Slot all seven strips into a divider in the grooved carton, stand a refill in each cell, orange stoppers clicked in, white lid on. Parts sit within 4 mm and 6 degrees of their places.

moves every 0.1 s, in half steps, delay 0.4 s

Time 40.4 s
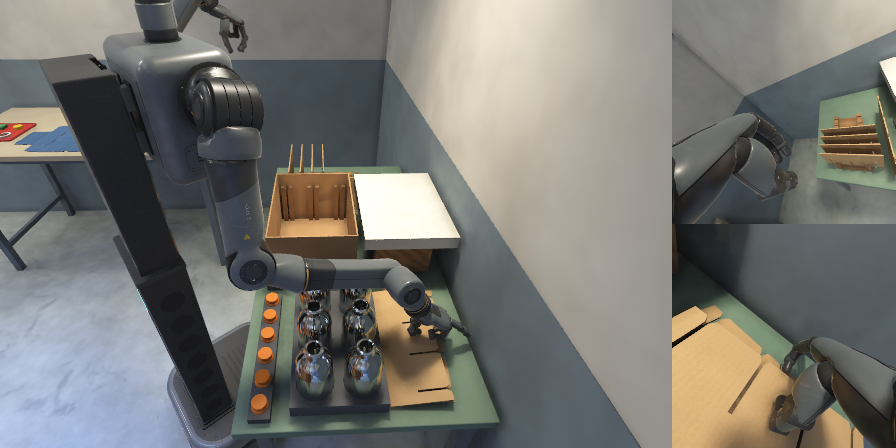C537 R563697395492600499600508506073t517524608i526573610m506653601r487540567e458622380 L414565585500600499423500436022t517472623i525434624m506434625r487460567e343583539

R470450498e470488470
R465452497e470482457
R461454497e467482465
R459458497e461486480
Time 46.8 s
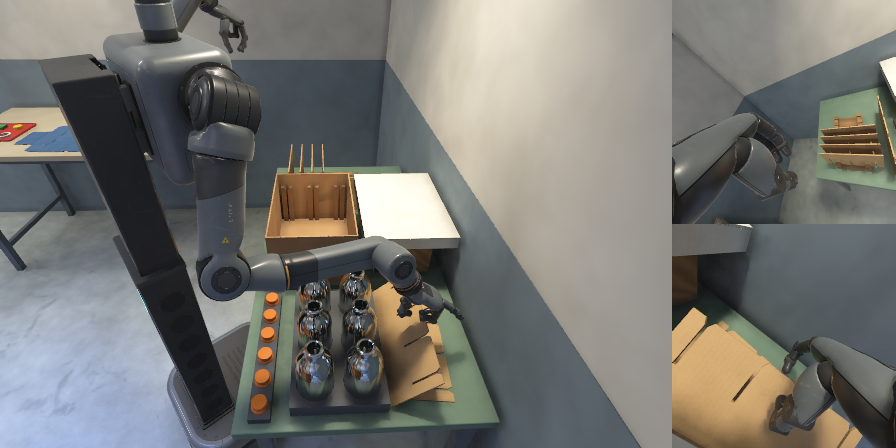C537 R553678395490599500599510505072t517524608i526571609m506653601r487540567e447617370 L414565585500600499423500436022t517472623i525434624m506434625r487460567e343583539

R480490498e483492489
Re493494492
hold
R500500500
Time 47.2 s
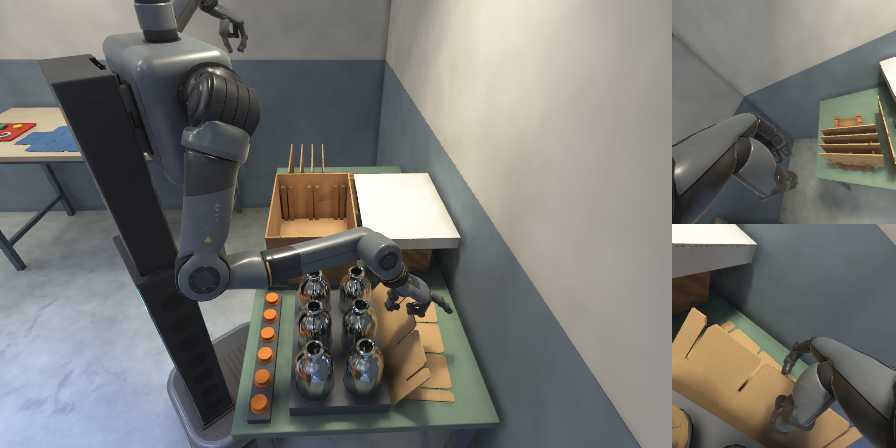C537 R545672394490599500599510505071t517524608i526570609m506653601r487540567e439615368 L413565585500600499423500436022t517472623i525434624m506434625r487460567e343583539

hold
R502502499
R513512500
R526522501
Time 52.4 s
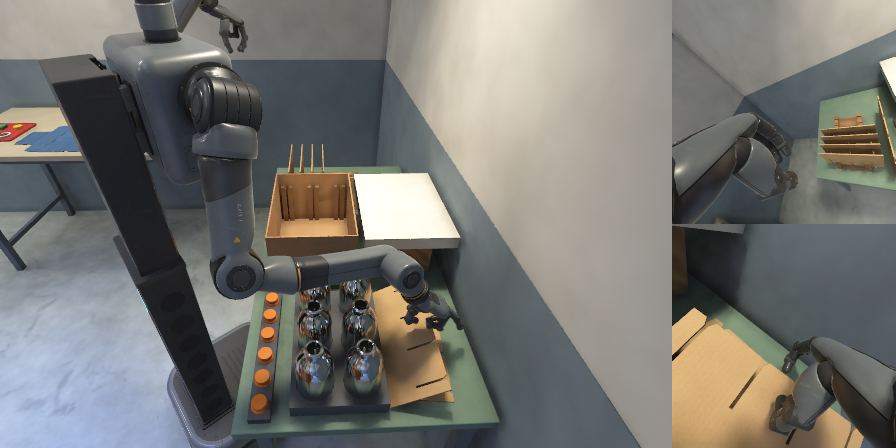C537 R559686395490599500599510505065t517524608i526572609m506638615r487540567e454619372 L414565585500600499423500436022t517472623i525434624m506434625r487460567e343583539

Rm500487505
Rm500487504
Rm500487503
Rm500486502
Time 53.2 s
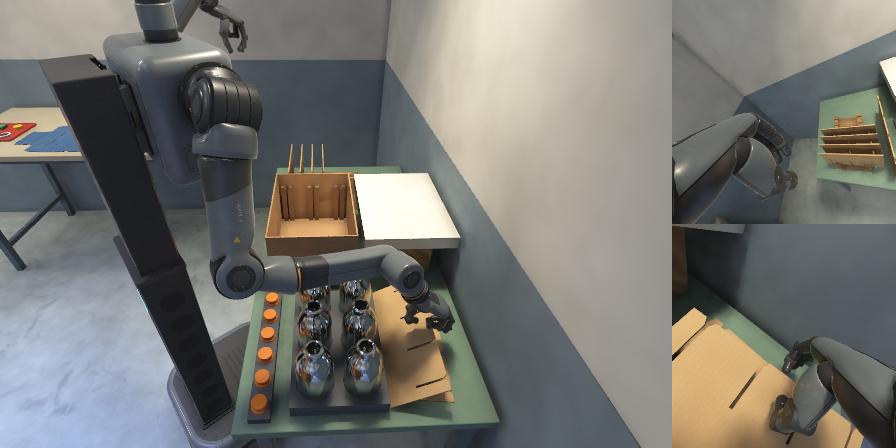C537 R559686395490599500599510505048t517524608i526572609m506604629r487540567e454619372 L414565585500600499423500436022t517472623i525434624m506434625r487460567e343583539

Rm500487500
Rm500487499
Rm500488499
Rm500492498
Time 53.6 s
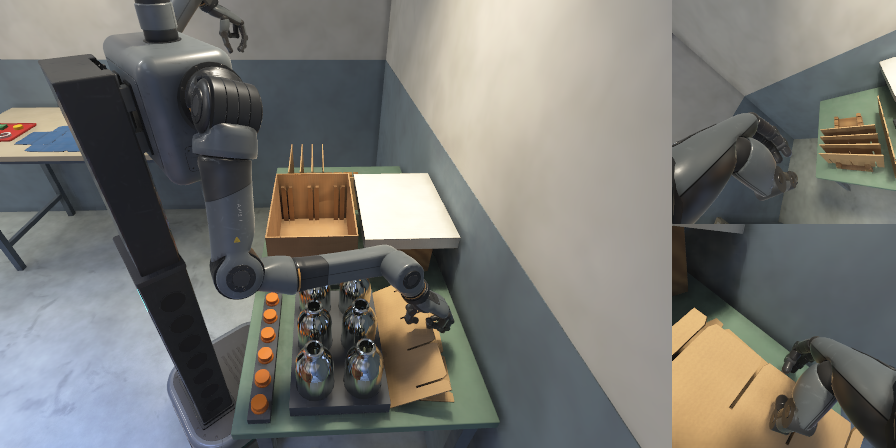C537 R559686395490599500599510505043t517524608i526572609m506594629r487540567e454619372 L414565585500600499423500436022t517472623i525434624m506434625r487460567e343583539

Rm500495498
Rm500496498
Rm500497498
hold
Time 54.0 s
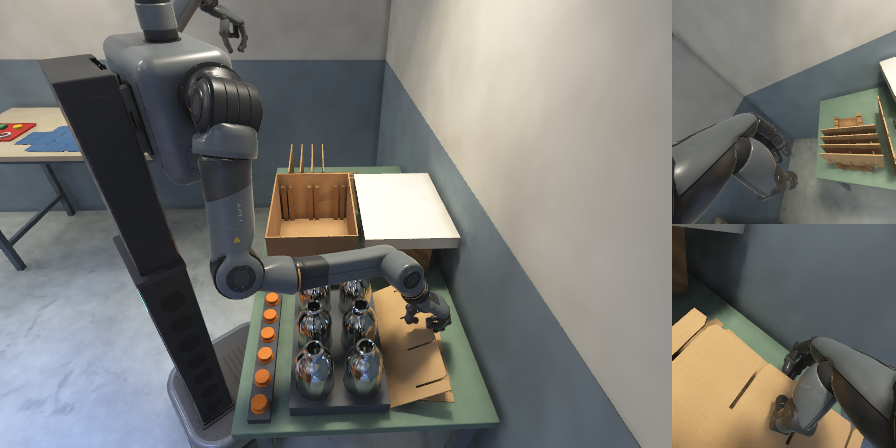C537 R559686395490599500599510505036t517524608i526572609m506579628r487540567e454619372 L414565585500600499423500436022t517472623i525434624m506434625r487460567e343583539

Rm500499499
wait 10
R491494499
R487484498
R478474497
R471468497
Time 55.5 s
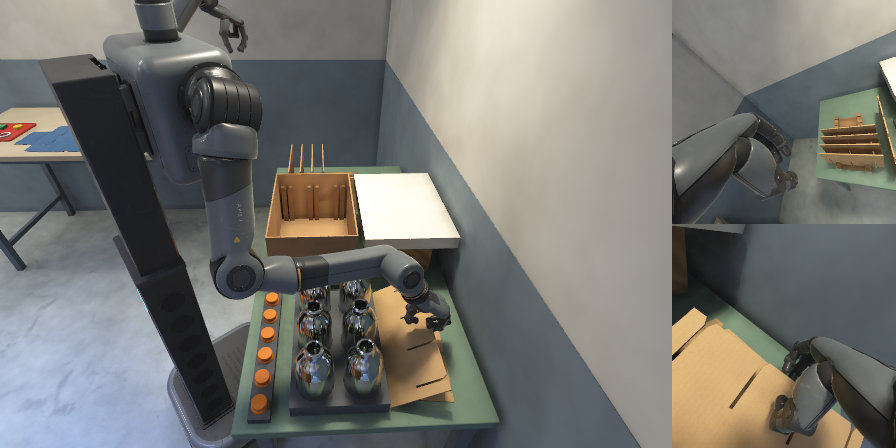C537 R559686395490599500599510505033t517524608i526572609m506573624r487540567e454619372 L414565585500600499423500436022t517472623i525434624m506434625r487460567e343583539

R463464498
R459464497
R458470496
R461474497
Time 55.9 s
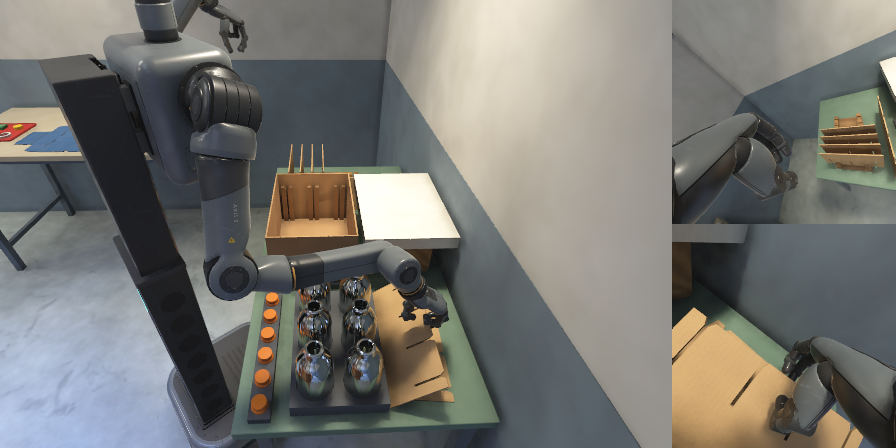C537 R556681395490599500599510505033t517524608i526572609m506573624r487540567e451618371 L414565585500600499423500436022t517472623i525434624m506434625r487460567e343583539

R465480497
R470486498
R478492497
R487496498
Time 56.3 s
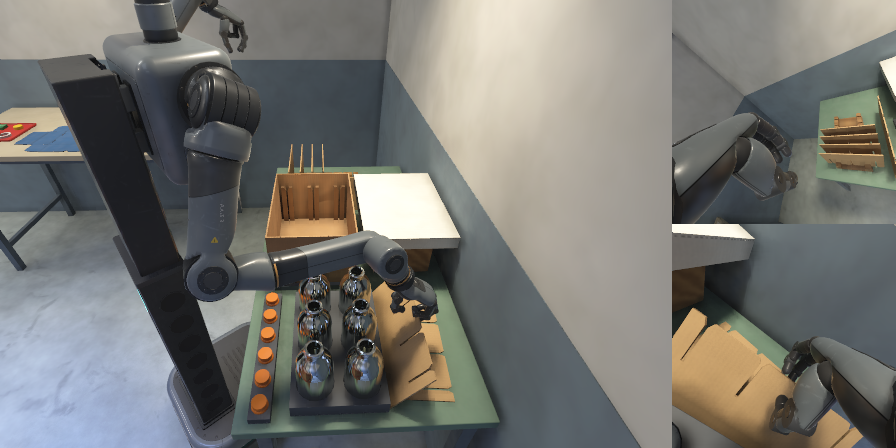C537 R548674394490600500599510505032t517524608i526571609m506573624r487540567e443616368 L413565585500600499423500436022t517472623i525434624m506434625r487460567e343583539

R494498500
hold
hold
hold
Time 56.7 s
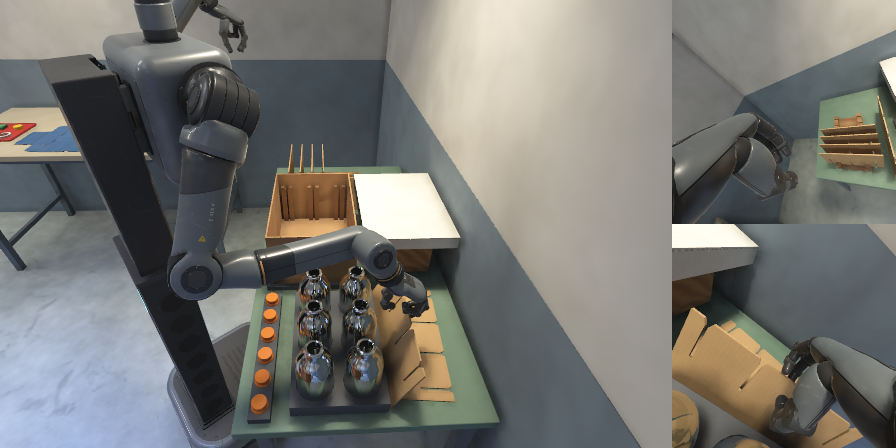C537 R542671394490599500599510505032t517524608i526570608m506573624r487540567e437614367 L413565585500600499423500436022t517472623i525434624m506434625r487460567e343583539

Ri501505498
hold
Ri501510503
Ri500500503
Ri500495502
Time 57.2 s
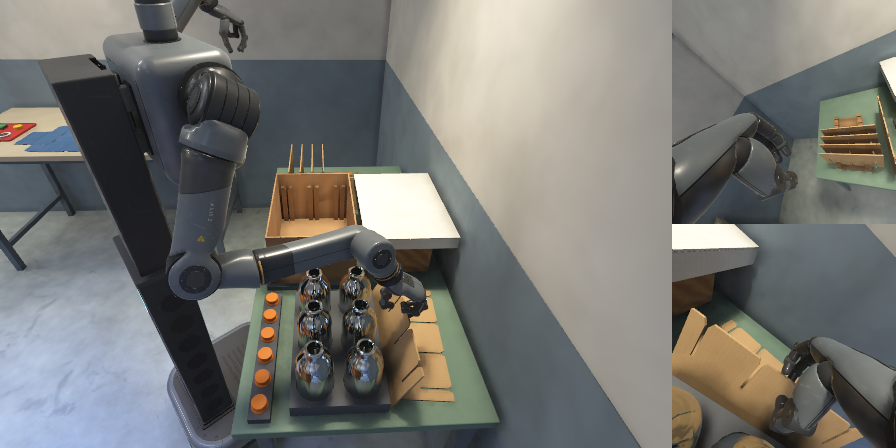C537 R542671394489599500599511505032t517524608i526570608m506573624r487540567e436614367 L414565585500600499423500436022t517472623i525434624m506434625r487460567e343583539

Ri500495502
Ri500497502
Ri500498502
Ri500497502
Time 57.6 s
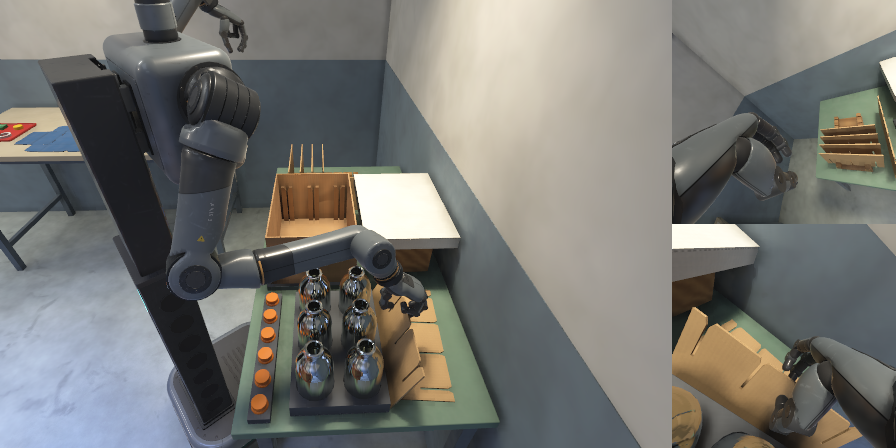C537 R542671394489599500599511505035t517524608i527576610m506573624r487540567e436614367 L414565585500600499423500436022t517472623i525434624m506434625r487460567e343583539

Ri500497502
Ri500498502
Ri500501503
Ri501506499
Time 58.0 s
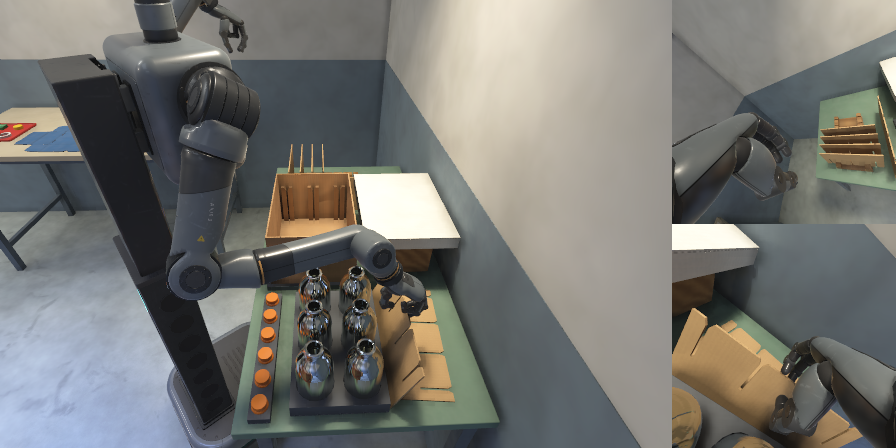C537 R542670394490599500599510505032t517524608i526571612m506573624r487540567e436614367 L413565585500600499423500436022t517472623i525434624m506434625r487460567e343583539

Ri501505498
R497506499i501511502
Ri500505502
Ri500499502
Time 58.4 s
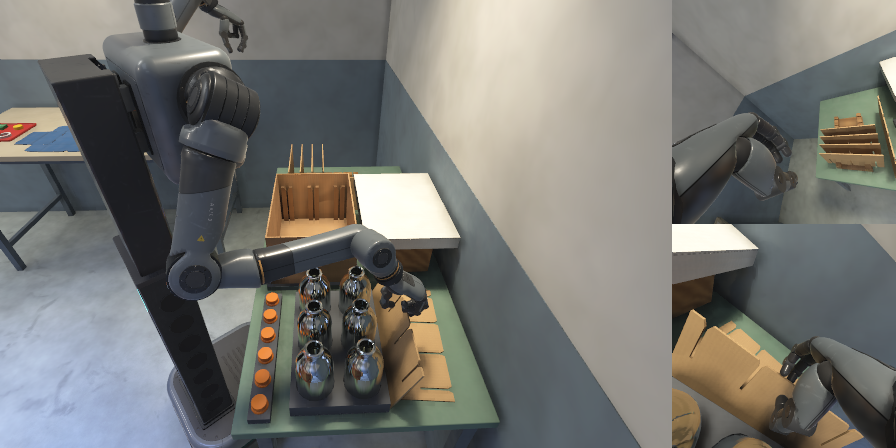C537 R542670394490599500599510505032t517524608i526570614m506573624r487540567e436614367 L413565585500600499423500436022t517472623i525434624m506434625r487460567e343583539

Ri500497502
Ri500498502
Ri500500502
Ri500501502
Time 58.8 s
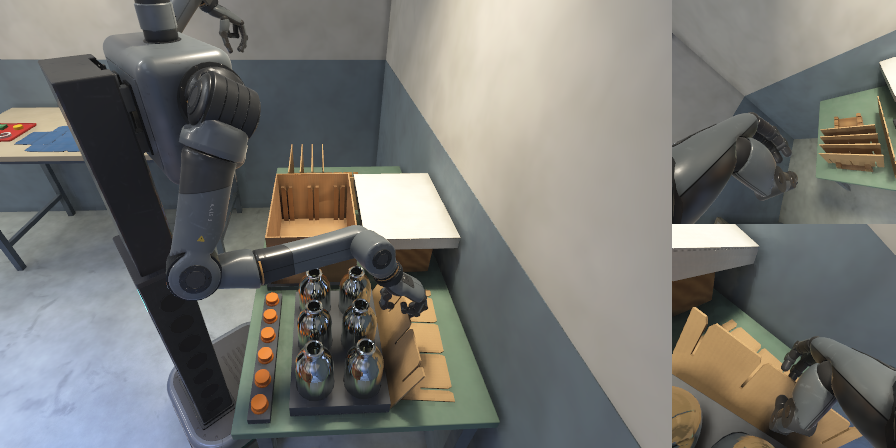C537 R542671394489599500599511505036t517524608i527579615m506573624r487540567e436614367 L414565585500600499423500436022t517472623i525434624m506434625r487460567e343583539

Ri500502502
Ri500503502
Ri500503502
Ri500503502
Ri500502501
R500504500
R497508499i500501500
R496508499
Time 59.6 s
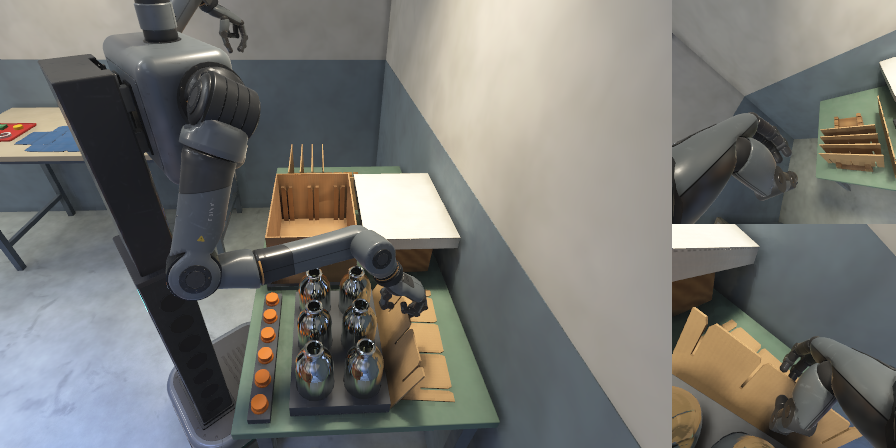C537 R542671394489599500599511505037t517524608i527581620m506573624r487540567e436614367 L414565585500600499423500436022t517472623i525434624m506434625r487460567e343583539

R496506499
R498504501
hold
hold
hold
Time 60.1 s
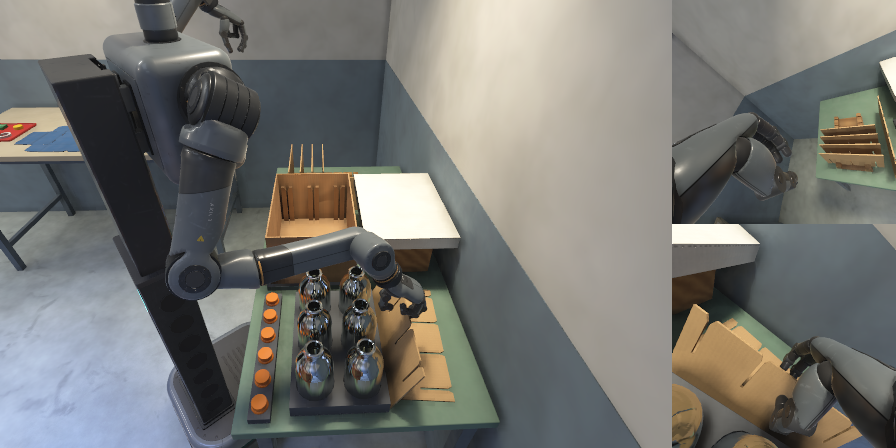C537 R541672394489599500599511505038t517524608i527582621m506573624r487540567e436614367 L414565585500600499423500436022t517472623i525434624m506434625r487460567e343583539

Rt502514502i499495502m500494501
Rm500493501
Rt501510504i499495502m500492500
Rt500506506i499494502m500491499
Rt500505505i499494501m500491498
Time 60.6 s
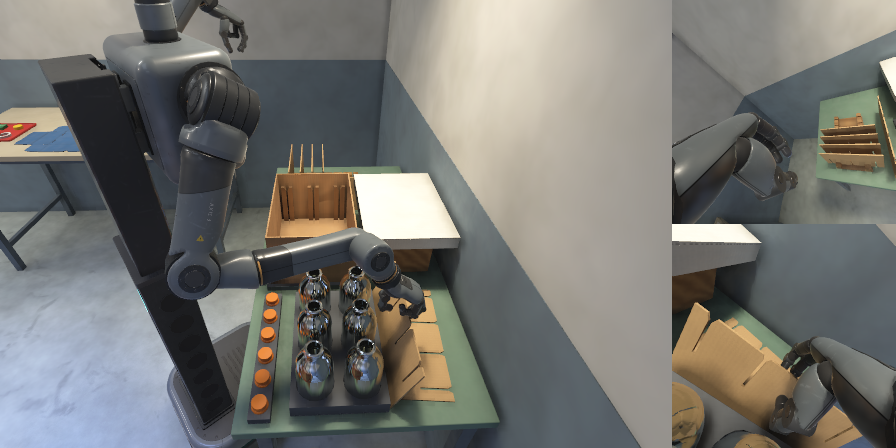C537 R541673394489599500599511505038t517524608i527582621m506573624r487540567e436614368 L414565585500600499423500436022t517472623i525434624m506434625r487460567e343583539

Rt500505505i499494501m500491498
Rt500505504i499494501m500491497
Rt501505504i500494501m500491497
Rt501505503i500494501m500490496
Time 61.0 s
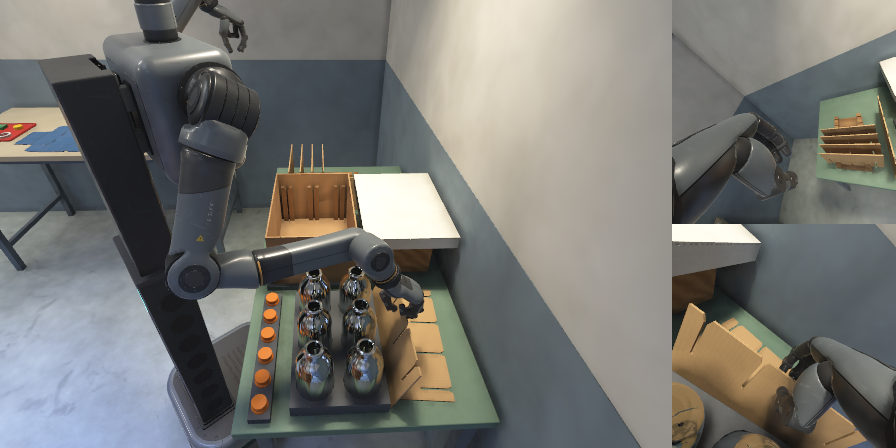C537 R541673394489599500599511505017t519537614i526576624m506564625r487540567e436614368 L413565585500600499423500436022t517472623i525434624m506434625r487460567e343583539

Rt501505502i500493499m500489494
Rt500505502i499491499m500489494
Rt501509499i499491498m500489494
Rt502515496i499494500m500489494
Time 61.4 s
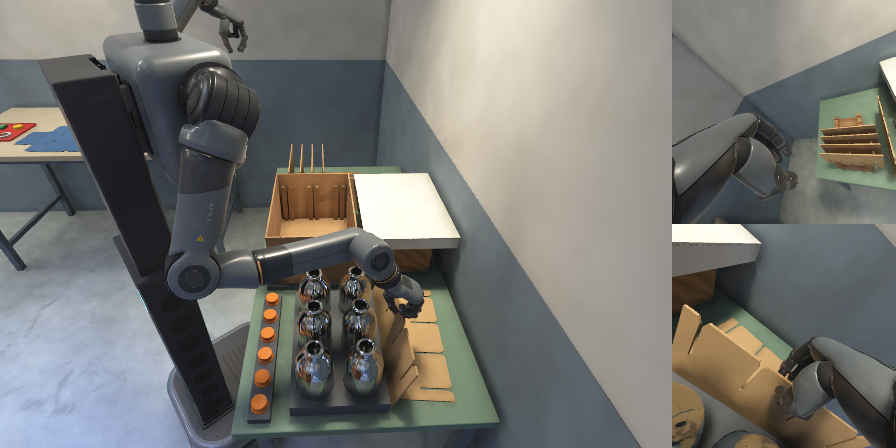C537 R541672394489599500599511505005t519541620i525568625m506557624r487540567e436614368 L413565585500600499423500436022t517472623i525434624m506434625r487460567e343583539

Rt502513495i499492498
Rt501508496i499489496
Rt500503497i499488495
Rt500503496i499488495m500489494
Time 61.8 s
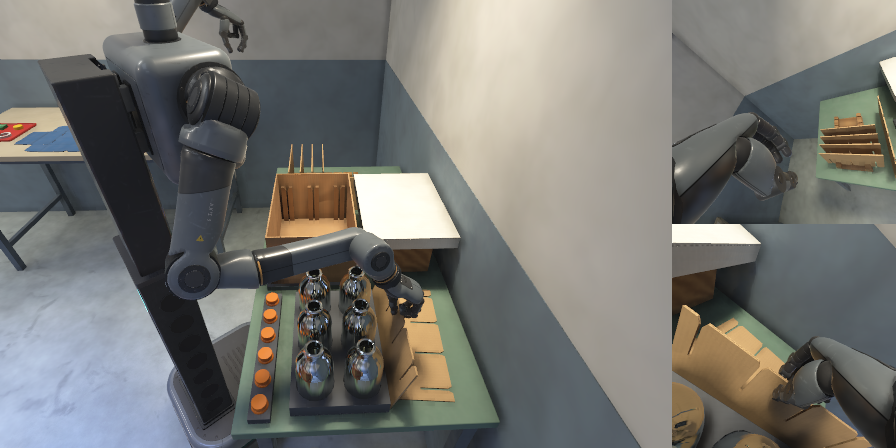C537 R541672394489599500599511506001t519540625i524558624m506556624r487540567e436614367 L413565585500600499423500436022t517472623i525434624m506434625r487460567e343583539

Rt501508495i499488495m500489493
Rt503517492i499490495m500490493
hold
hold
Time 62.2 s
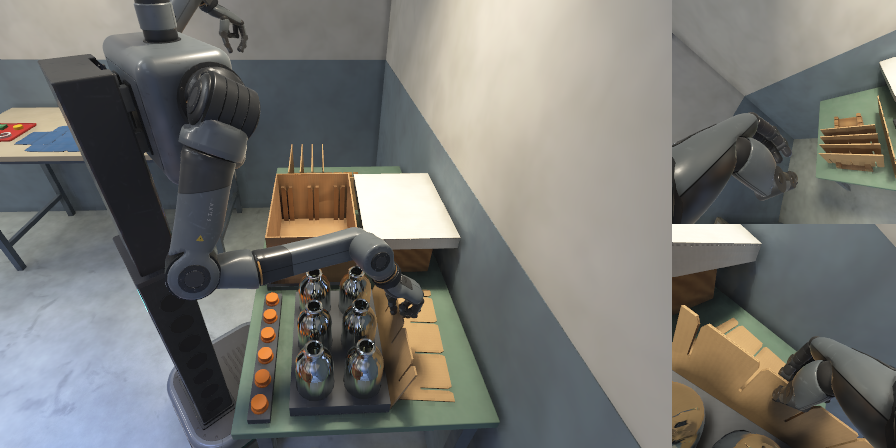C537 R541672394489599500599511506000t518537624i524553623m506554623r487540567e436614367 L413565585500600499423500436022t517472623i525434624m506434625r487460567e343583539

Ri500501500m500501501
Rm500502502
hold
Rt502514495i500496498m500497499
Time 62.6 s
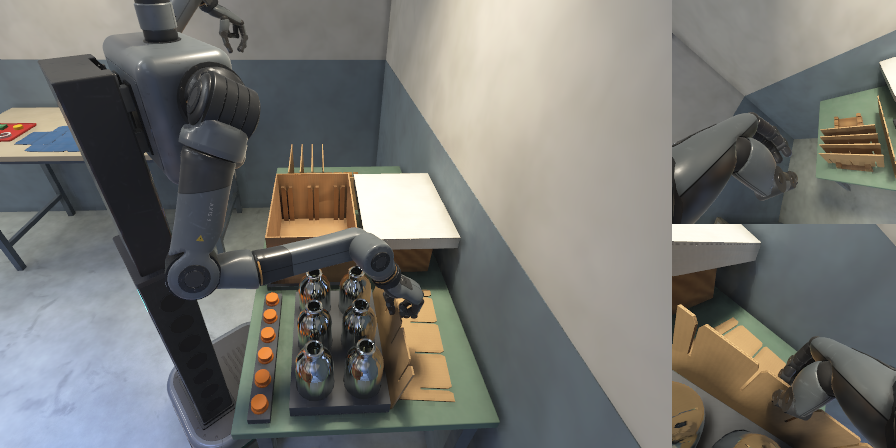C537 R541673394489599500599511505000t518535623i524550622m506550621r487540567e436614368 L413565585500600499423500436022t517472623i525434624m506434625r487460567e343583539

Ri499491496m500493497
R504490501t502513496i499489496m500490495
R511480500
R522474501
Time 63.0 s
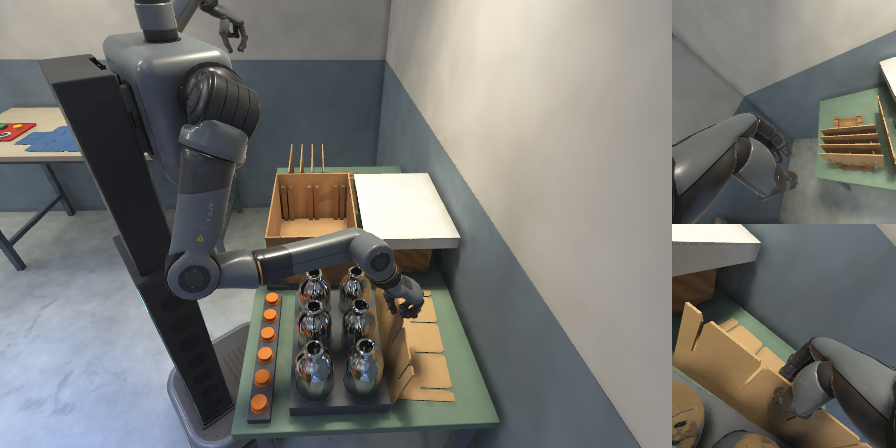C537 R541673394489599500599511505000t519539622i524555623m506555623r487540567e436614368 L414565585500600499423500436022t517472623i525434624m506434625r487460567e343583539

R530474502
R539472503
R543474502i500497499m500500499e545504490
R537478502i500494498m500500498
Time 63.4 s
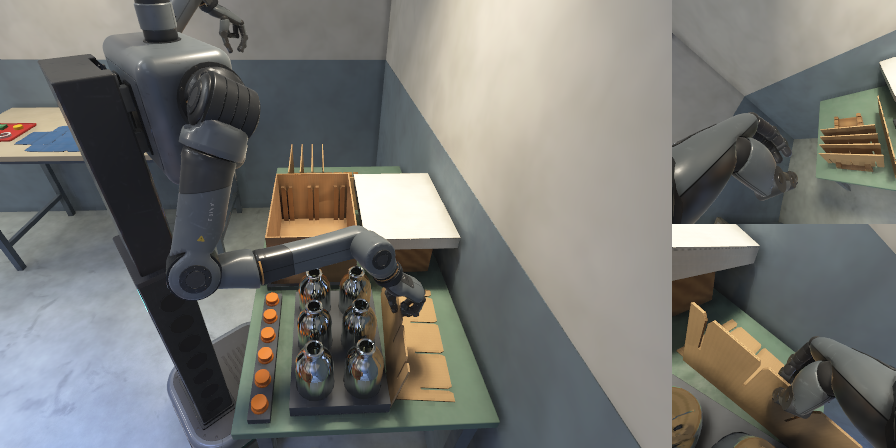C537 R542670394489599500599511505000t519537623i524553623m506552622r487540567e437614367 L413565585500600499423500436022t517472623i525434624m506434625r487460567e343583539

R528484501i500492497
R513492500i499490496m500495496
Ri499488495m500492496
Rm500491496
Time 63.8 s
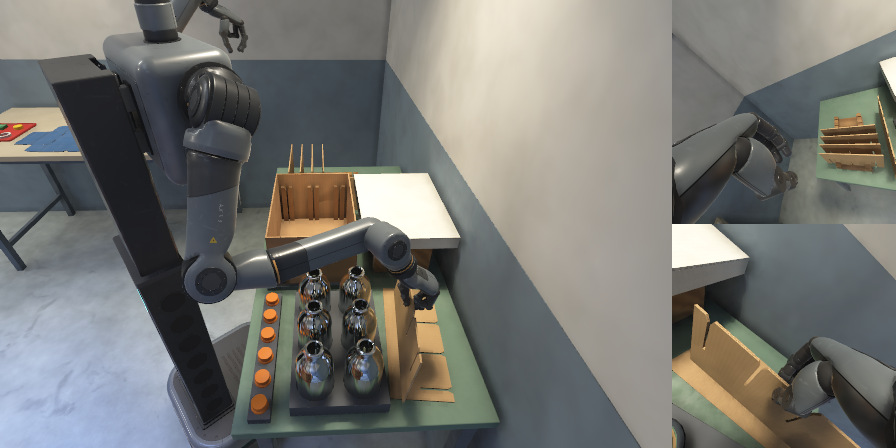C537 R550665394489599500599511505000t519537623i524554623m506552622r487540567e445615366 L414565585500600499423500436022t517472623i525434624m506434625r487460567e343583539

hold
R500496500
R501480504499494498500
R501460510499488498500
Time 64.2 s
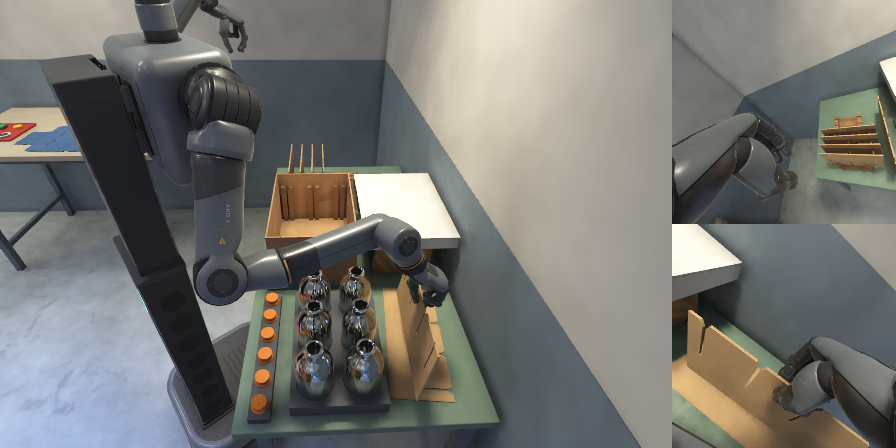C537 R554663394489599500599511505000t519538623i524554624m506553621r487540567e448615365 L414565585500600499423500436022t517472623i525434624m506434625r487460567e343583539

R502432518501480496500
R502408525502472495500
R502388529502466495500
R502380531504464494500
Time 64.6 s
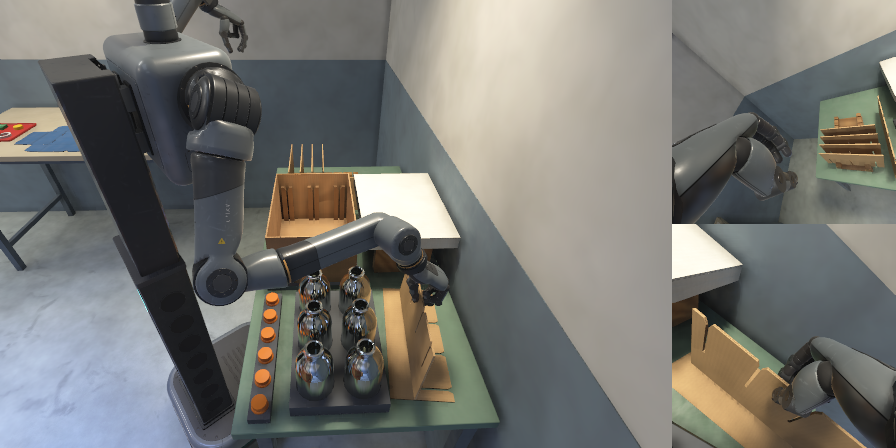C537 R554661395490599499599510507000t519537623i524553623m506552621r487540567e448615365 L414565585500600499423500436022t517472623i525434624m506434625r487460567e343583539

R502378535504462492500
R499384539504458492500
R489406546502450495500
R476436553502444499500
